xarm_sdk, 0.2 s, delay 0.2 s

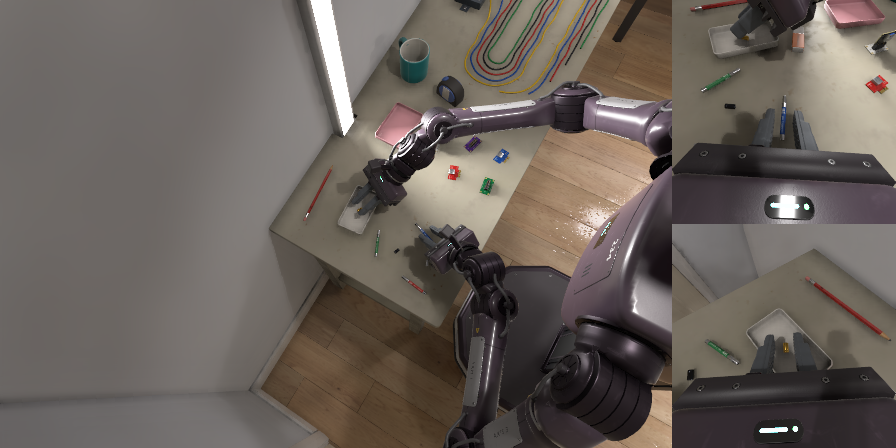R 608 46 36, 39 66 -65, 86 -51 0, 24. L 424 28 32, 70 -25 -67, -34 -94 -1, 24. Camera 308 356 1145, 28 -20 -94, -84 -53 -14
right.set_servo_cartesian([607.9, 46.1, 35.5, -179.8, -49.7, 59.2])
right.set_gripper_position(186)
left.set_servo_cartesian([423.7, 28.4, 31.8, -179.5, -48.2, -20.5])
left.set_gripper_position(183)

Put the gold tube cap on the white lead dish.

right.set_servo_cartesian([594.9, 25.9, 86.1, -179.8, -49.7, 59.3])
right.set_gripper_position(325)
left.set_servo_cartesian([401.9, 36.3, 81.9, -179.5, -48.2, -20.5])
left.set_gripper_position(322)
